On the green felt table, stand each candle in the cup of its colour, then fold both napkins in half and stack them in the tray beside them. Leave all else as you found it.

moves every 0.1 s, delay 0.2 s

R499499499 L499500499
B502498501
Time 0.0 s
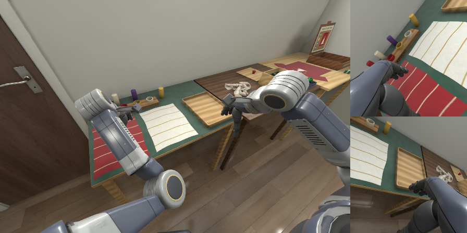C541 R552587344500600500492500600096t515488623i521606624m504606625r487607622l472604602e615575285 L447603351500600500508500400096t515512623i521394624m504394625r487393622l472396602e492597286 E496542

L499499499 B507494505
B513488509
B520482514
B526476518
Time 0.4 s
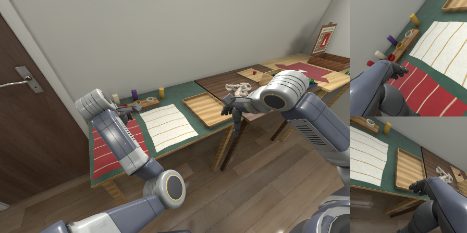C541 R552587344500600500492500600096t515488623i521606624m504606625r487607622l472604602e615575286 L447603352500600500508500400096t515512623i521394624m504394625r487393622l472396602e493598287 E496542

B532471522
B537467525
B541464528
B544460530
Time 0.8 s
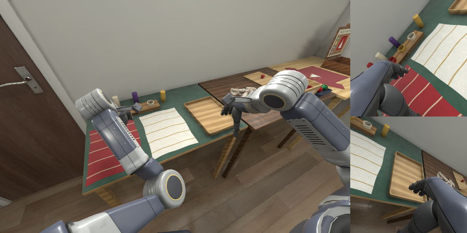C541 R552587344500600500492500600096t515488623i521606624m504606625r487607622l472604602e615575286 L447603352500600500508500400096t515512623i521394624m504394625r487393622l472396602e492597287 E496542

B548458532
B550456534
B551455535
B551455535
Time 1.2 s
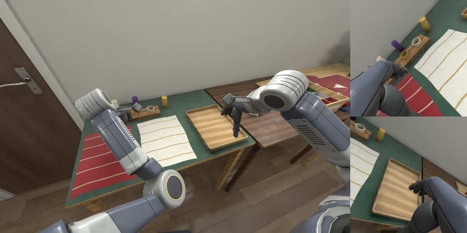C541 R552588344500600500492500600096t515488623i521606624m504606625r487607622l472604602e613575281 L447603352500600500508500400096t515512623i521394624m504394625r487393622l472396602e490597283 E496542

B551456534
B549457533
B546459532
B543462530
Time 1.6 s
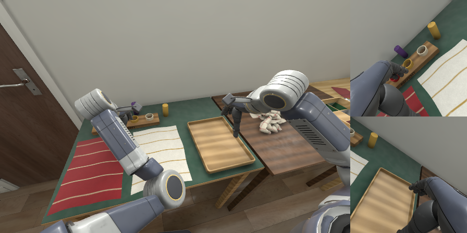C541 R552588344500600500492500600096t515488623i521606624m504606625r487607622l472604602e614575285 L447603351500600500508500400096t515512623i521394624m504394625r487393622l472396602e492597286 E496542

B539465527
B534469523
B529474520
B523479516
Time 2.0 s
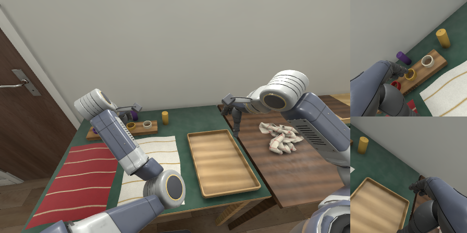C542 R552588343500600499492501600096t515488623i521606624m504606625r487607622l472604602e613575282 L447603351500600500508500400096t515512623i521394624m504394625r487393622l472396602e490597284 E496542

B517485512
B510491507
hold
hold
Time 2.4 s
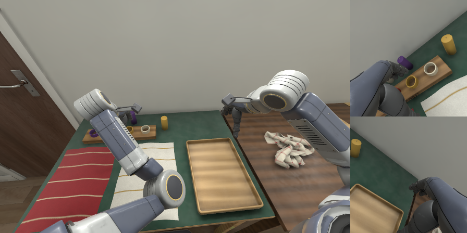C542 R552588343500600499492501600096t515488623i521606624m504606625r487607622l472604602e614575285 L447603351500600500508500400096t515512623i521394624m504394625r487393622l472396602e491597285 E496542

hold
hold
hold
hold
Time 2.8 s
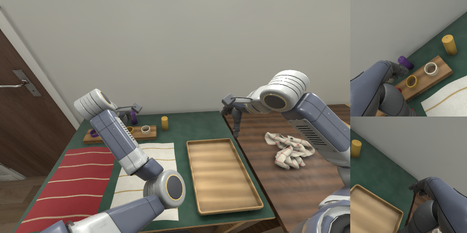C541 R552587344500600500492500600096t515488623i521606624m504606625r487607622l472604602e615575286 L447602352500600500508500400096t515512623i521394624m504394625r487393622l472396602e492597286 E496542

hold
hold
E501502
E506516
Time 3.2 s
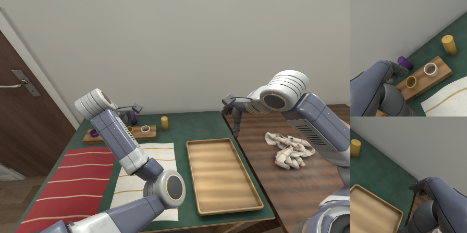C541 R552587344500600500492500600096t515488623i521606624m504606625r487607622l472604602e615575285 L447603351500600500508500400096t515512623i521394624m504394625r487393622l472396602e492597286 E496542

E513538
E518553
E516548
hold
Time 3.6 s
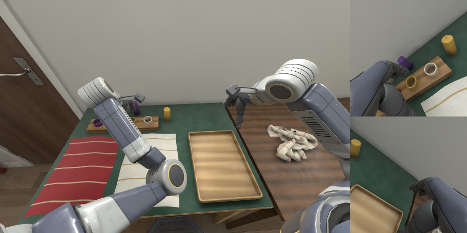C549 R557585343500600500496500600096t515488623i521606624m504606625r487607622l472604602e617573282 L452600355500600500504500400096t515512623i521394624m504394625r487393622l472396602e494595288 E498549

hold
hold
hold
hold
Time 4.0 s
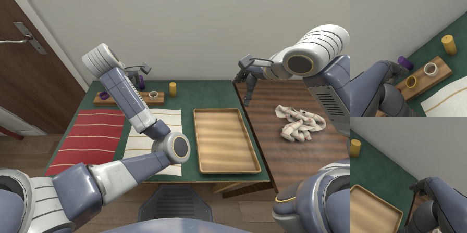C555 R561584342500600500500500600096t515488623i521606624m504606625r487607622l472604602e618571280 L456599358500600500501500400096t515512623i521394624m504394625r487393622l472396602e496594290 E500555

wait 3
L499497501501500500500
L497492504503499499500e496500504
L496487507505499499500e492501507
L495483509507499498500e490501510
L494478512508498498500e488501512
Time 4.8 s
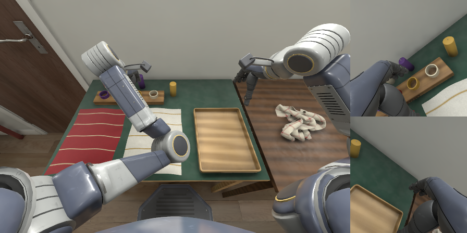C555 R561584342500600500500500600096t515488623i521606624m504606625r487607622l472604602e618571279 L456597360500600503502503400096t515512623i521394624m504394625r487393622l472396602e494594291 E500555

L493472513510498498500e484501514
L492468514511498498500e481501515
L492466514512499498500e478501517
L492463514513499498500e474502518
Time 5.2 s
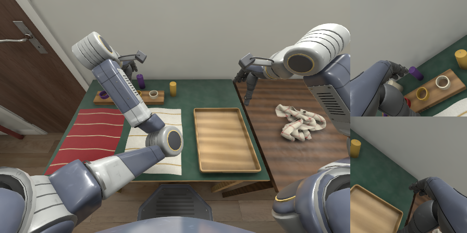C555 R561584342500600500500500600096t515488623i521606624m504606625r487607622l472604602e618571279 L453584367503598518505518402096t515512623i521394624m504394625r487393622l472396602e488594297 E500555

L493462512513500498500e472502517
L494462510513501498500e467501517
L496463508512502499500e463502516
L498466506510502500500e460502514
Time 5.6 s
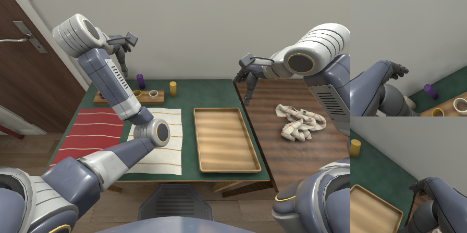C555 R561584342500600500500500600096t515488623i521606624m504606625r487607622l472604602e618571279 L451569373505594534505534406096t515512623i521394624m504394625r487393622l472396602e475595305 E500555

L500471504508503500500e458501512
L500479503507504500500e455502509
L498487503504505499500e451502506
L497494503501505499500e448501502
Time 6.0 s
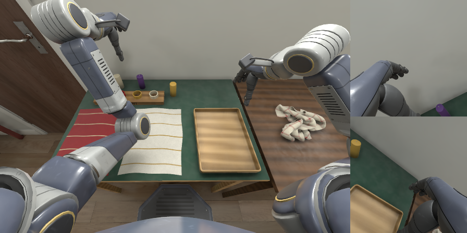C555 R561584342500600500500500600096t515488623i521606624m504606625r487607622l472604602e618571279 L451554377506587548501548412096t515512623i521394624m504394625r487393622l472396602e456595311 E500555

L494500501499504499500e448498499
L487501501499504502500e447498495
L479500501500503506500e447494492
L475503500499502508500e448492488
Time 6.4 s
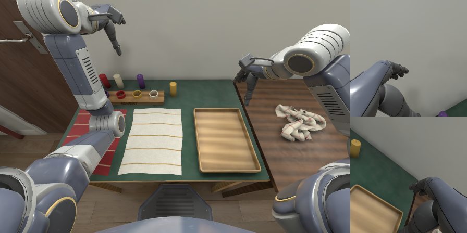C555 R561584342500600500500500600096t515488623i521606624m504606625r487607622l472604602e618571279 L448553378508588547495548412096t515512623i521394624m504394625r487393622l472396602e433594310 E500555

L473509498497502508500e450492484
L471515496495502507500e451492479
L470519495494501506500e454491476
L468523493492499505500e458491473
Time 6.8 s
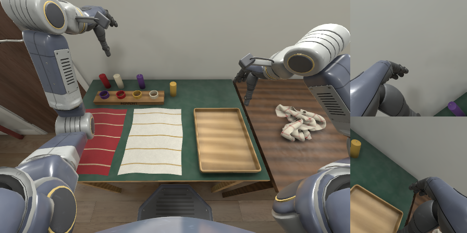C555 R561584342500600500500500600096t515488623i521606624m504606625r487607622l472604602e619571279 L436558378499590543486542410096t515512623i521394624m504394625r487393622l472396602e411590303 E500555

L467527490491499503500e462491471
L467528487490498501500e465492468
L467529485490497500500e470491468
L468529484490497499500e474491469
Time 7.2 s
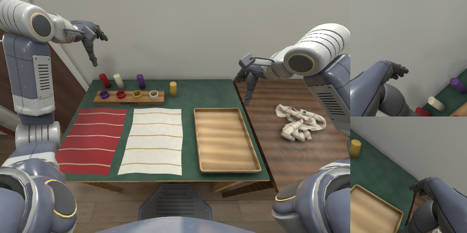C555 R561584342500600500500500600096t515488623i521606624m504606625r487607622l472604602e619571279 L423568374493595532486531406096t515512623i521394624m504394625r487393622l472396602e394586290 E500555

L470529482490496498500e478492470
L472527481490496498500e481492471
L474524481491496498500e484492473
L477521482492496497500e488493477
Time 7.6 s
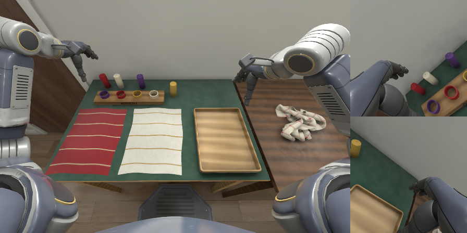C555 R561584342500600500500500600096t515488623i521606624m504606625r487607622l472604602e619571279 L408583365494599514492514401096t515512623i521394624m504394625r487393622l472396602e383583276 E500555

L481518483493496497500e491495479
L484516485495496497500e493495482
L488513487496497498500e494496485
L491509490497498498500e496497490
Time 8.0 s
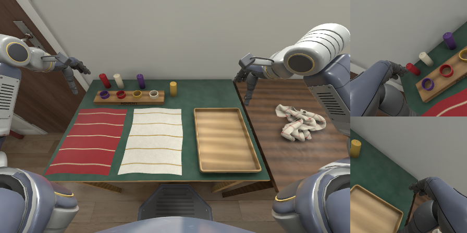C554 R561584343500600500500500600096t515488623i521606624m504606625r487607622l472604602e619571280 L400591359498600504498504400096t515512623i521394624m504394625r487393622l472396602e379581266 E500555

L494505493498499499500e498498495
Le499498498
hold
hold
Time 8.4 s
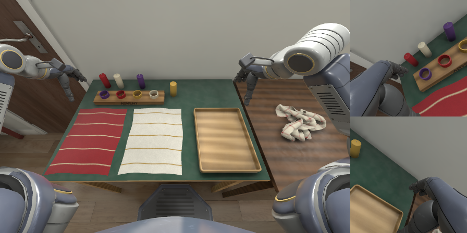C554 R561583343500600500500500600096t515488623i521606624m504606625r487607622l472604602e619571280 L397595355500600500501500400096t515512623i521394624m504394625r487393622l472396602e378580262 E500555

hold
hold
hold
L501499498
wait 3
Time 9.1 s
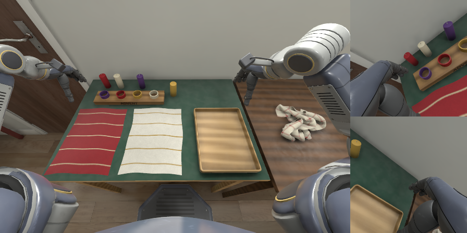C554 R561584343500600500500500600096t515488623i521606624m504606625r487607622l472604602e619571280 L397595355500600500501500400096t515512623i521394624m504394625r487393622l472396602e378580262 E500555

R494502504500499500500t500508501i500492501m500492500r500492500l500494503 L500501506500497499500t500492501i500508501m500508500r500508500l500506503
R485505510500498500500t500512501i500488501m500488500r500488500l500491505 L500503514500494498500t500489501i500512501m500512500r500512500l500509505
R475509518500497500500t500512501i500487501m500488500r500488500 L499506525501491497500t500488501i500513501m500512500r500512500
R467513524500496500500t500511500i500490500m500488500r500489500l501494503 L499508534501487497500t500489500i500510500m500512500r500512500l501506503
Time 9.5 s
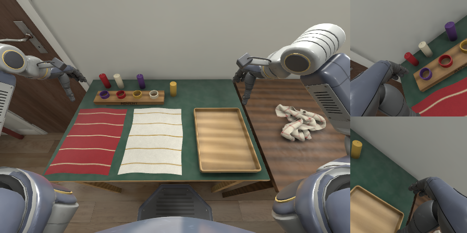C554 R558585345500600500498500600088t515495624i521597626m504599625r488599622l472599605e617571283 L397595358501600500505500400088t515505624i521402626m504401625r488401622l472401605e378579265 E500555

R462514527500495500500t500509501i500496500m500498500r500494500l501494502e478498532 L500510539501486497500t500491501i500504500m500502500r500506500l501505502
R461514528501495500500t500502500m500498500r500498500l500499500e476498531 L500510541502487496500t500498500m500502500r500502500l500501500
R461514528501495500500t500508500i500497500m500498500r500498500l500497501e475500529 L499510542502488497500t500492500i500503500m500503500r500502500l500504501
R461514528501495501500t501520498i500490500m500493499e473501527 L499510542502489498500t501480498i500510500m500507499
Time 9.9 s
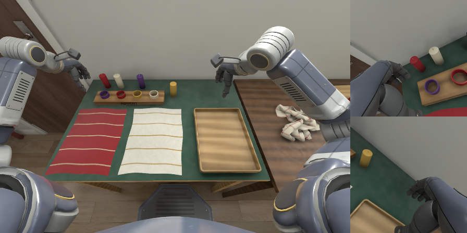C555 R539592358500600499490501600069t515506625i521589626m504591625r488590622l473590609e608571296 L397601377508600503527500404070t515495625i521411626m504409625r488410622l472407608e382579277 E500555

R461513528501496500500t500502500i500499500m500499500 L500510541502489497500t500498500i500502500m500501500
R461514528501496500500t500493500i500502500m500499500 L500510539502488497500t500507500i500498500m500500501l500501501
R461514527501496500500 L499510537502486497500m500499500
R463514526501497501500 L499509533503485496500e521493527
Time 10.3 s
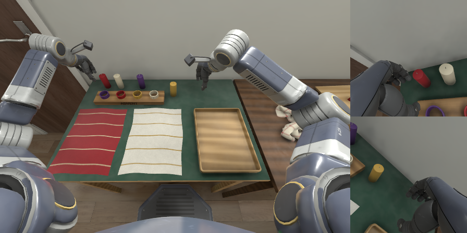C555 R524598369500600499484501599060t515512625i521586626m504588625r488588622l473588610e594571308 L396605393511599505541500409060t515488625i521415626m504412625r488412622l472410609e390576291 E500555

R464513526501497501500 L500507524503485496500e517493520
R465513525501496500500 L500506515502486497500
R467513524501496500500 L500504508502489498500
R470513522501496501500e469498511 L501503502502493498500
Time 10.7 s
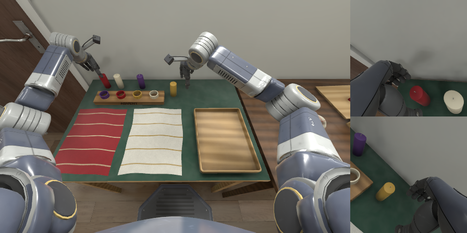C555 R507604381500600499479501598065t515507625i521587626m504587625r488588622l473588610e579571316 L396609405515598511560500420066t515494625i521413626m504413625r488412622l472411609e398574300 E500555

R479512516501495501500e478499507
R488509509501495500500 L501499499500499500500
R496505504 L501498499
R500501500
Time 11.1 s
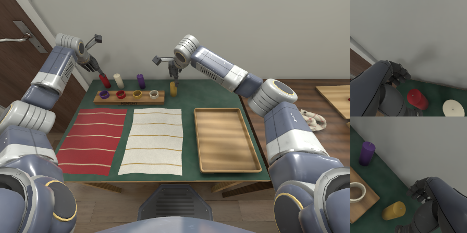C555 R497610388501600500472501596066t515507625i521587626m504587625r488588622l473588610e569571319 L396610406516598513565499424066t515494625i521413626m504413625r488412622l472411609e399574301 E500555

R501499499
hold
hold
hold
hold
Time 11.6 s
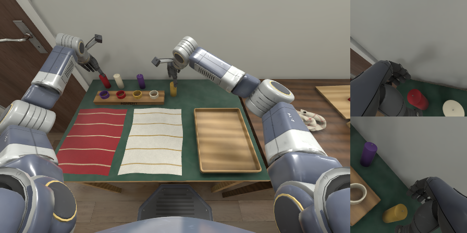C555 R497610389500600500471500596066t515507625i521587626m504587625r488588622l473588610e569571319 L396610406516598513565499424066t515494625i521413626m504413625r488412622l472411609e399574301 E500555

R502498498
hold
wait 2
R500507499500500501500t500504500i500496500m500495500r500495500l499498500
R500515499l499498500
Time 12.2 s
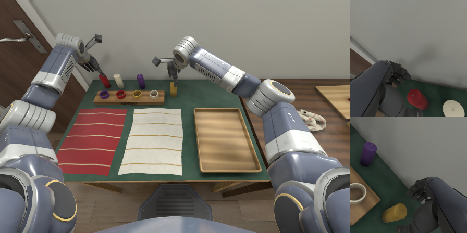C555 R497610389500600500472500596066t515507625i521587626m504587625r488588622l473588610e569571319 L396610406516598513565499424066t515494625i521413626m504413625r488412622l472411609e399574301 E500555

R501520499t500504500i500496500m500495500r500495500l500499499
R501521499t500504500i500496500m500495500r500495500l500502499
R501520499t500504500i500495500m500495500r500495500l499503498
R501516499t500504500i500495500m500495500r500495500l499505498
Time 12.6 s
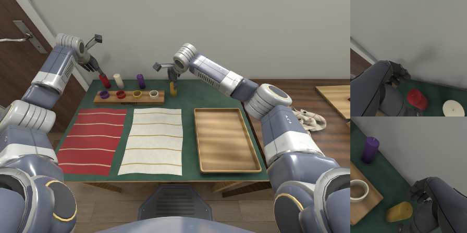C555 R497618389500600500471500596056t515511625i521582626m504581625r488582622l474582611e569576318 L396610406516598513565499424066t515494625i521413626m504413625r488412622l472411609e399574301 E500555

R501509498t500504500i500495500m500495500r500495500l499508498
Rt500504500i500495500m500495500r500495500
Rt500504500i500494500m500495500r500495500
Rt500504500i500494500m500495500r500495500
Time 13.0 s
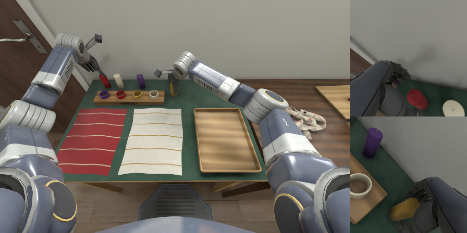C555 R497623389500600500472500596043t515516625i521575626m504574625r488575622l473589609e569578317 L396610406516598513565499424066t515494625i521413626m504413625r488412622l472411609e399574301 E500555

Rt500504500i500494500m500495500r500495500
Rt500505500i500494500m500495500r500495500
Ri500494500m500495500r500495500
Rt499505500m500495500r500495500
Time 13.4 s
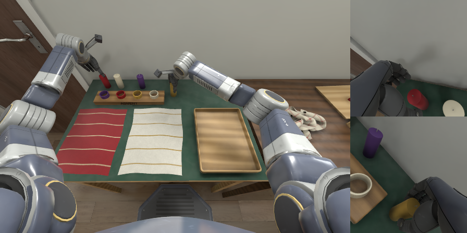C555 R497623389500600500472500596033t516521625i521569626m504568625r488569622l473590609e569578317 L396610406516598513565499424066t515494625i521413626m504413625r488412622l472411609e399574301 E500555

Rt500504499i500496499m500499500r500494500
Rt501515497i500492498m500498499
Rt502524493i500488496m500495497l500499500
Rt502527492i499486495m500494497
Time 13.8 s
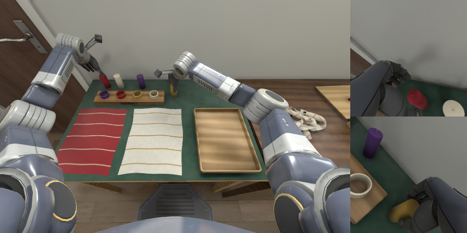C555 R497623389500600500472500596030t515521625i521567626m504567626r488563622l472590609e569578317 L396610406516598513565499424066t515494625i521413626m504413625r488412622l472411609e399574301 E500555

R501498499i499484495m500492497r500498500
R501491499500499500500i499483495l500498500
R499481499500498500500m501491497
R492470498500495500500e495482506
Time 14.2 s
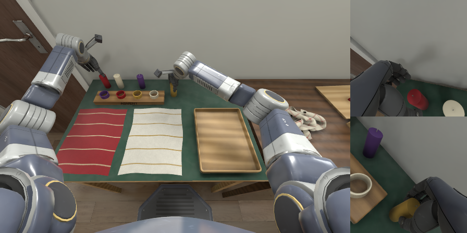C555 R497620389500600500471500596028t515524624i521567626m504567625r488560622l473588609e569578317 L396610406516598513565499424066t515494625i521413626m504413625r488412622l472411609e399574301 E500555

R482464496500492500500t503525493l500498500
R469472493500492500500
R457483491500493500500
R451490490500494500500
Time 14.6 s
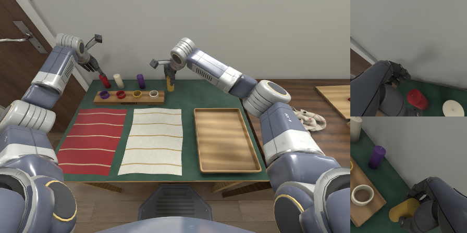C555 R486608387500600500461500592028t515524624i522567626m504567625r488560622l473585609e564571320 L396610406516598513565500424066t515494625i521413626m504413625r488412622l472411609e399574301 E500555

R450493490500495500500l500499500e460489503
R452494490501496500500
R455495491501496500500
R457497491500496501500
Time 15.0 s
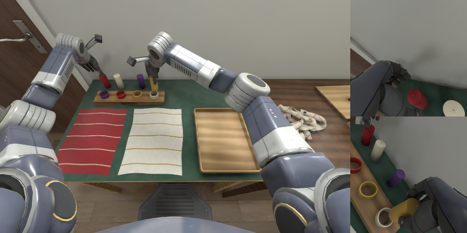C555 R464605383500600500454501589028t515524624i522567626m504567625r488560622l473584609e547566321 L396610406516598513565499424066t515494625i521413626m504413625r488412622l472411609e399574301 E500555

R461498492500496501500l500499500
R472501494501495500500
R483503496501495500500
R494502497
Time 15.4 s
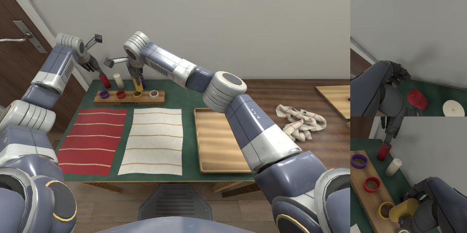C555 R450605380500600500448501586028t515524624i522567626m504567625r488560622l473583609e532564319 L396610406516598513565499424066t515494625i521413626m504413625r488412622l472411609e399574301 E500555

R500500498500499501500
hold
hold
R501504499
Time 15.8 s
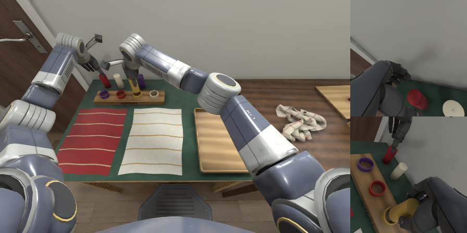C555 R448606380500600500446500584028t515524624i522567626m504567625r488560622l472583609e530565318 L396610406516598513565499424066t515494625i521413626m504413625r488412622l472411609e399574301 E500555

R501510499
R501512499
R501511499
R501509498e500503499
